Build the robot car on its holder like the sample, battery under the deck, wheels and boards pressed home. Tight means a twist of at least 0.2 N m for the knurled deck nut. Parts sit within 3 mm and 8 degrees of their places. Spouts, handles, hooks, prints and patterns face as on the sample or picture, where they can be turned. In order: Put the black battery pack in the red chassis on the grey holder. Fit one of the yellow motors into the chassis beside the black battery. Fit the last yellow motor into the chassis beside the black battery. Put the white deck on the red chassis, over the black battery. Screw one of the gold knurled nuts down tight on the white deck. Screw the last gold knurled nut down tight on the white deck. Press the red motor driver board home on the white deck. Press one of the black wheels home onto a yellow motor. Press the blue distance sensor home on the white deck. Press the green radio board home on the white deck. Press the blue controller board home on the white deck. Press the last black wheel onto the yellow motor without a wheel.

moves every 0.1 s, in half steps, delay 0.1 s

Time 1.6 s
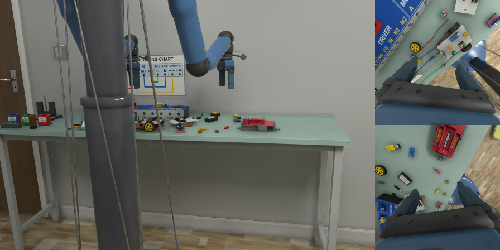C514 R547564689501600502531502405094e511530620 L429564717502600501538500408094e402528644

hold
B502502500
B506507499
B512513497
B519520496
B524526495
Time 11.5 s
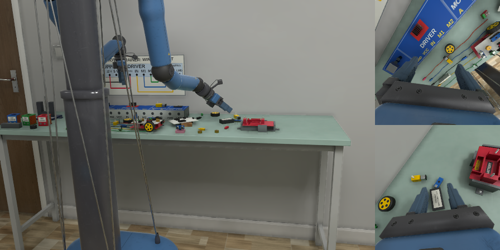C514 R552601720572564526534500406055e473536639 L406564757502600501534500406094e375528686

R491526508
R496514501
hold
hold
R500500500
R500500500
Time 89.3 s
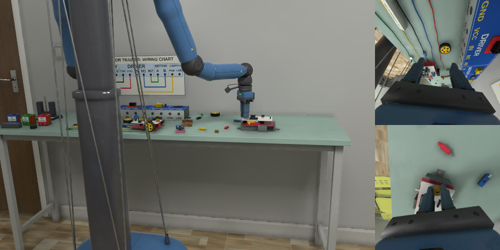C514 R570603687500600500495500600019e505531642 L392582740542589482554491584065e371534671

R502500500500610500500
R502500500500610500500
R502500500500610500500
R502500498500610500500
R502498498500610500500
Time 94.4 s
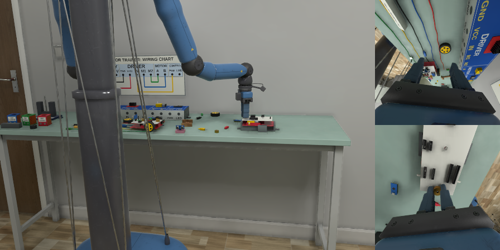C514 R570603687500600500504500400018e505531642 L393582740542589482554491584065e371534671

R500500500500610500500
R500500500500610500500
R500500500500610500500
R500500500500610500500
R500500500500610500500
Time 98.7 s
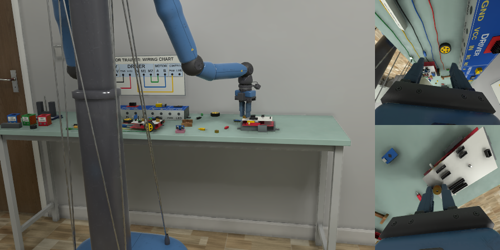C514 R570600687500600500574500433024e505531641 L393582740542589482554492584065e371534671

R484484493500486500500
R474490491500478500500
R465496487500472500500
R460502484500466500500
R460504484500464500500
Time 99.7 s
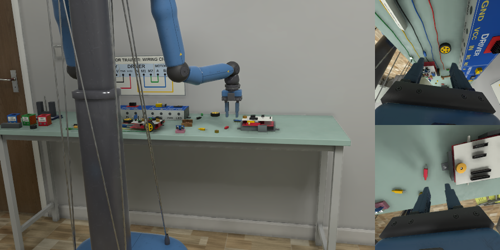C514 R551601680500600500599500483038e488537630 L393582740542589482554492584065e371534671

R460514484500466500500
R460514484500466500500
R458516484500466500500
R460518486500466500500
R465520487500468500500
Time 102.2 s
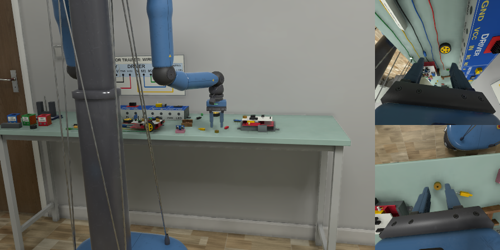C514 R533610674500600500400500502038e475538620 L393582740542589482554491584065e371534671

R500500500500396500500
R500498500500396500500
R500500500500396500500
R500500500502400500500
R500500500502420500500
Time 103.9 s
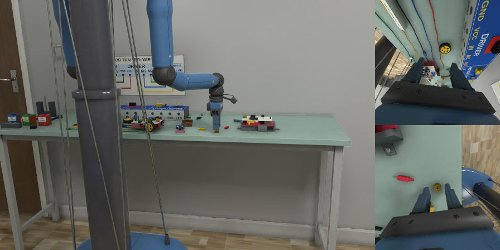C514 R533613674500600500479500402038e476538621 L393582740542589482554491584065e371534671

R500518500
R500512500
R502506500
hold
hold
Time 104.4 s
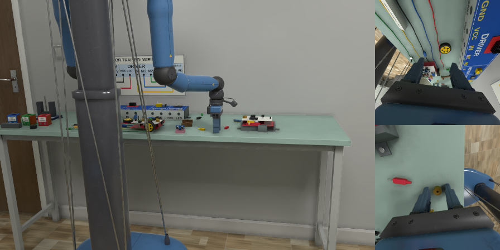C514 R533616674500600500479500402038e476538621 L393582740542589482554491584065e371534671

R500498500500500500475
R500500500
hold
hold
hold
hold
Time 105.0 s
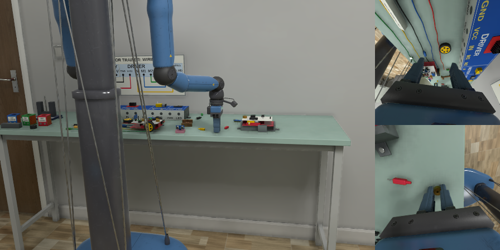C514 R533617674500600500479500402018e476538621 L393582740542589482554491584065e371534671

R500500500500500500494
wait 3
R500486500
R504468501500498500500
R525450503500494500500
R550436506500488500500
R574436511500484500500
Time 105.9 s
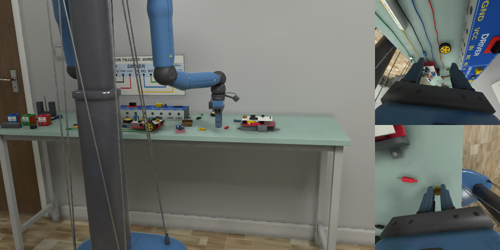C514 R537608674500600500482500402018e477538622 L392582740542589482554491584065e371534671

R589444514500480500500
R597452516498478500500
R602458517498478500500
R604464517500478498500
R605472514500476498500
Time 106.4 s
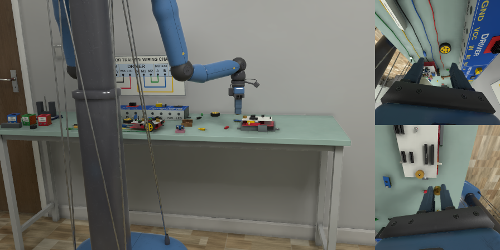C514 R563594678499600500502500400018e494536633 L393582740542589482554491584065e371534671

R603482515500476500500
R599492516502478500500
R583508513502482498500
R561520509500486498500
R534522505500492498500
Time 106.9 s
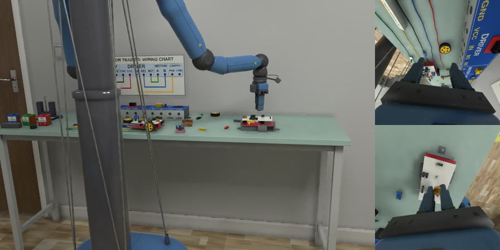C514 R588593682499600500522500402018e517526644 L393582740542589482554491584065e371534671

R513518501
R500512500
hold
hold
hold
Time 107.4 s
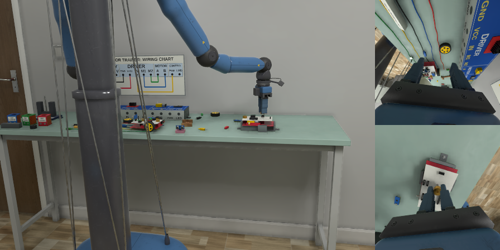C514 R591596682500600500524500403018e522523646 L392582740542589482554491584065e371534671

hold
hold
hold
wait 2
R502506500
R504514499
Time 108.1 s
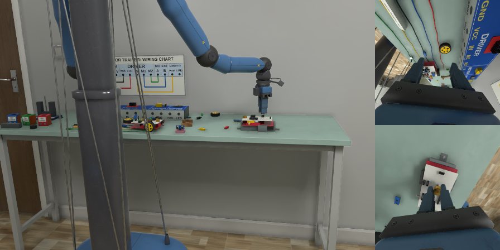C514 R591597682500600500524500403018e522523646 L393582740542589482554491584065e371534671

R504516499
R500514500
R500512500
R500510500
R500510500
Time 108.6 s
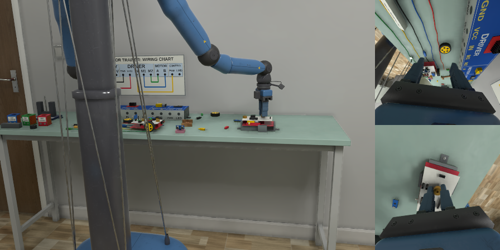C514 R592600682500600500524500403018e523522646 L393582740542589482554491584065e371534671

R500514500500506500500
R498514498500546500500
R498512498500588500500
R500506500500606502500
R500502500500608502500
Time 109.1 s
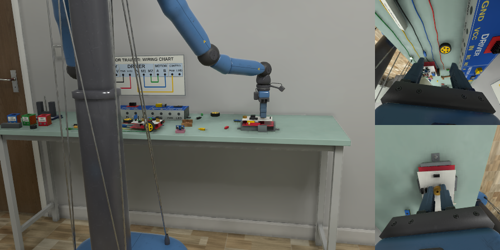C514 R591602682500600500480500402018e523522646 L393582740542589482554491584065e371534671

R500502500500610500500
R500502500500610500500
R500502502500610500500
R500502502500610500500
R500502502500610500500
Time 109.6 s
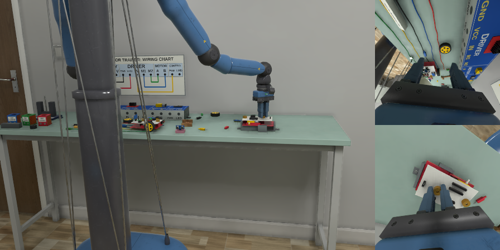C514 R591602682500600500405500467018e523521646 L393582740542589482554491584065e371534671

R500502500500610500500
R500502500500610500500
R500502502500610500500
R502502502500610500500
R502502502500610500500
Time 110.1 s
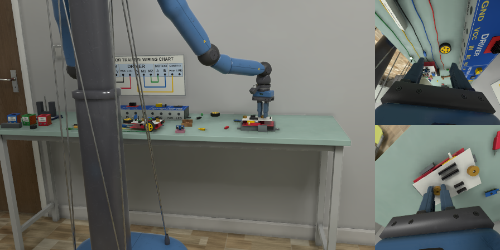C514 R591602682500600500431500573018e523521646 L392582740542589482554491584065e371534671

R502502500500610500500
R502502500500610500500
R502502500500610500500
R502502500500610500500
R502502500500610500500
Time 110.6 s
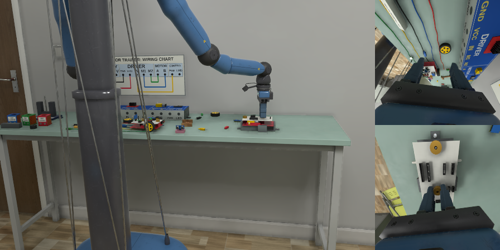C514 R591602682500600500518500598018e523521646 L392582740542589482554491584065e371534671

R502502500500610500500
R502502500500610500500
R502502500500610500500
R502502498500610500500
R502502498500610500500
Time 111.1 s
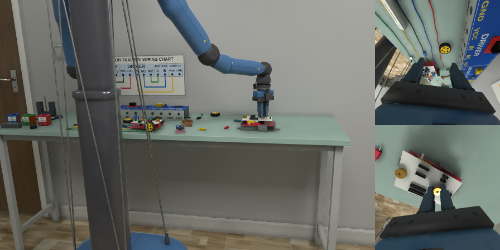C514 R591602683500600500597500525018e524521647 L392582740542589482554491584065e371534671

R502502498500610500500
R502502498500610500500
R500502498500610500500
R500502498500604500500
R500502498500564500500
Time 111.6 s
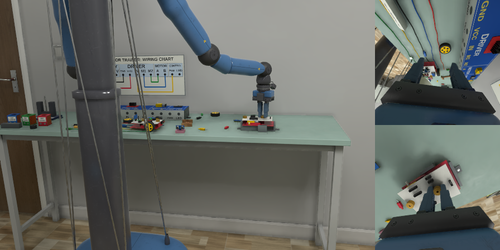C514 R591602683500600500572500430018e523521646 L393582740542589482554491584065e371534671

R500502498500522500500
R500502498500504500500
hold
R500502498500500500510
R500502498500502500505
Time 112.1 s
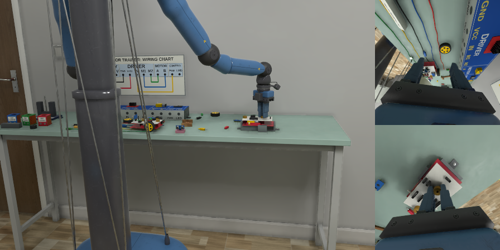C514 R591602683500600500564500423018e524521646 L393582740542589482554491584065e371534671

R500502498500496500500
R500500498500456500500
R500498498500412500500
R500496498500392500500
R500494500500390500500
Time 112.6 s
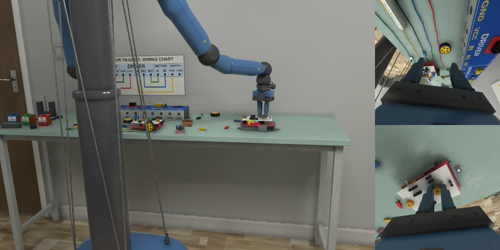C514 R591602682500600500590500456023e523521646 L393582740542589482554492584065e371534671

R500496500500390500500
R500496500500390500500
R500498500500390500500
R500498500500390500500
R500500500500390500500
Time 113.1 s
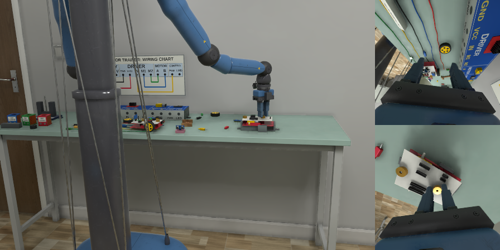C514 R591601682500600500583500555023e523522646 L393582740542589482554491584065e371534671

R500500500500390500500
R500500500500390500500
R500498500500390500500
R500498500500390500500
R500500500500390500500
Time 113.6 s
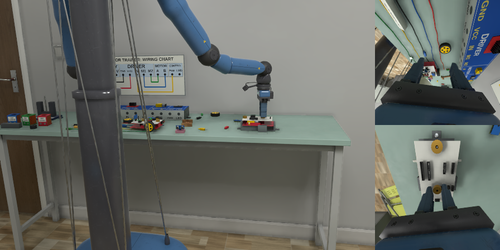C514 R591601682500600500494500600023e523521646 L393582740542589482554491584065e371534671

R500500500500390500500
R500500500500390500500
R500498500500390500500
R500498498500390500500
R500500498500390500500
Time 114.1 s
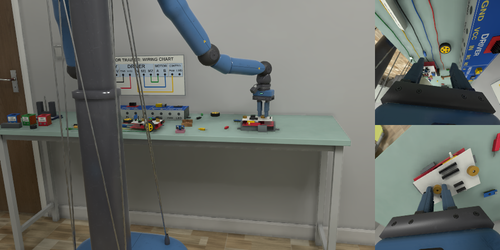C514 R591601682500600500407500536023e523522646 L393582740542589482554491584065e371534671

R500500500500390500500
R500500500500390500500
R500500500500390500500
R500500500500390500500
R500498500500390500500
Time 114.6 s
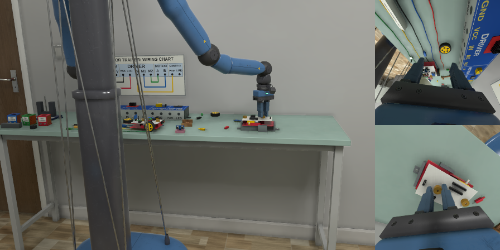C514 R591601682500600500422500437023e523521646 L393582740542589482554491584065e371534671

R500500500500390500500
R500502500500390500500
R500504500500390500500
R500504500502398500489
R500502500502432500500
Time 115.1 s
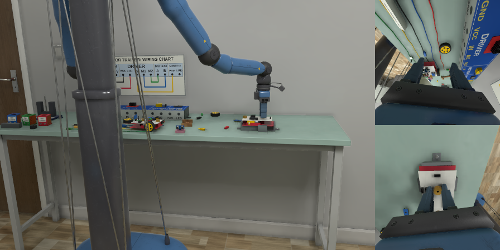C514 R591602682500600500504500400023e524521647 L393582740542589482554491584065e371534671

R500502498500480500500
R498502500500540500500
R498500500500586500500
R498500500500606500500
R500500500500610500500
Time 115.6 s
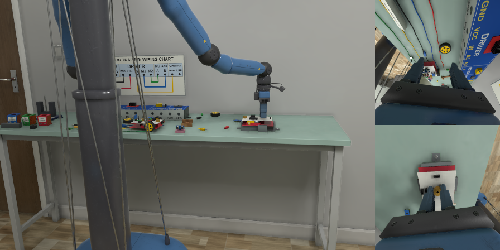C514 R592602682500600500481500402018e524521646 L393582740542589482554491584065e371534671

R500500500500610500500
R500500500500610500500
R500500500500610500500
R500500502500610500500
R500500502500610500500
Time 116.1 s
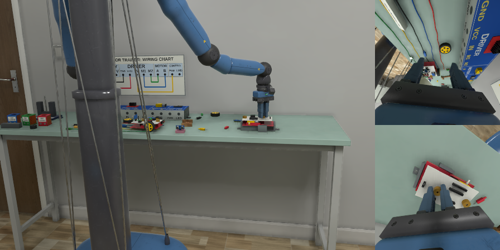C514 R591602682500600500406500467018e523521646 L392582740542589482554491584065e371534671

R500500502500610500500
R502500502500610500500
R502500502500610500500
R502500502500612500500
R502500502502612500500
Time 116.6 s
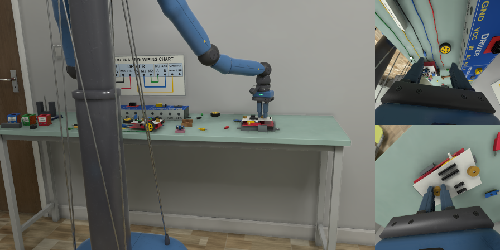C514 R591602682500600500424500565018e523521646 L392582740542589482554491584065e371534671

R502500502502610500500
R502500502500610500500
R502500502500610500500
R502500500500610500500
R504500499500610500500
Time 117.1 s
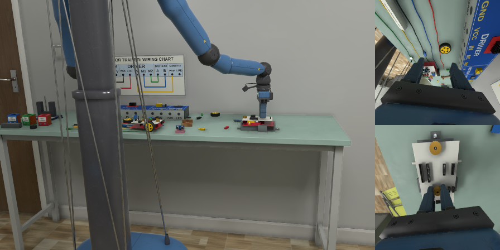C514 R591602683500600500528500596018e523521647 L392582740542589482554491584065e371534671

R504500499500610500500
R502500498500610500500
R502500498500610500500
R502500498500610500500
R502500498500610500500
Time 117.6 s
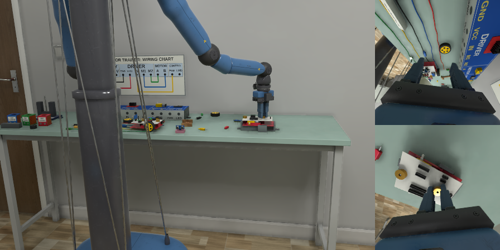C514 R591602683500600500594500534018e524521647 L393582740542589482554492584065e371534671

R502500498500610500500
R500500498500610500500
R500500498498610500500
R500500498498604500500
R500500498500564500500
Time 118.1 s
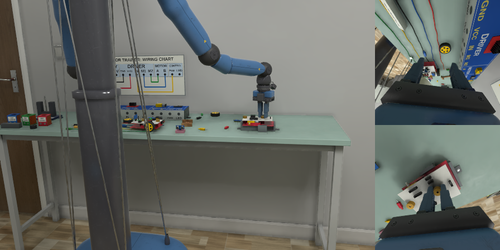C514 R592602683500600500578500437018e524521646 L393582740542589482554492584065e371534671

R498500498500522500500
hold
hold
R498500498500502500510
R498500498500498500505
R498498498500458500500
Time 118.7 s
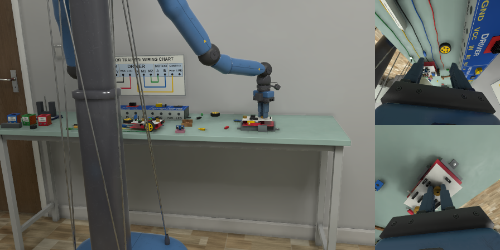C514 R592602682500600500563500423018e524521646 L393582740542589482554492584065e371534671

R500496500500412500500
R500494500500392500500
R500494500500390500500
R500496500500390500500
R500498500500390500500
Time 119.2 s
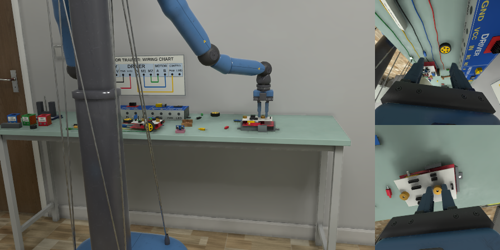C514 R591601682500600500600500496023e523521646 L393582740542589482554491584065e371534671

R500498500500390500500
R500498500500390500500
R500500500500390500500
R500500500500390500500
R500500500500390500500
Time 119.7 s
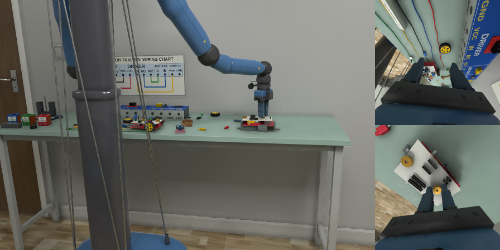C514 R591601682500600500562500578023e523521646 L393582740542589482554491584065e371534671

R500500500500390500500
R500500500500390500500
R500498500500390500500
R500498500500390500500
R500500500500390500500
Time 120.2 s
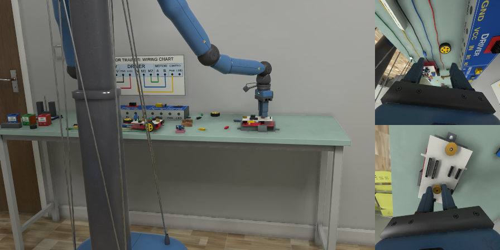C514 R591601682500600500464500593023e523522646 L393582740542589482554492584065e371534671

R500500498500390500500
R500498498500390500500
R500500500500390500500
R500500500500390500500
R500498500500388500500
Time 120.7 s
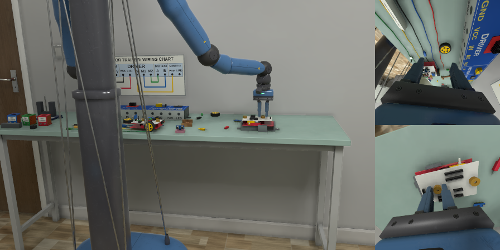C514 R591601682500600500401500516023e523522646 L393582740542589482554491584065e371534671

R500498500500388500500
R500500500500390500500
R500500500500390500500
R500500500500390500500
R500502500500390500500
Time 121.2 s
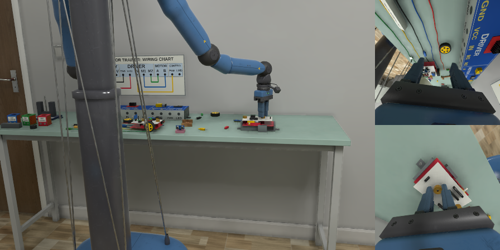C514 R591601682500600500445500416023e523521646 L393582740542589482554491584065e371534671

R500504500500390500500
R500504500500398500489
R500502500502434500500
R500502500502480500500
R498502498500540500500
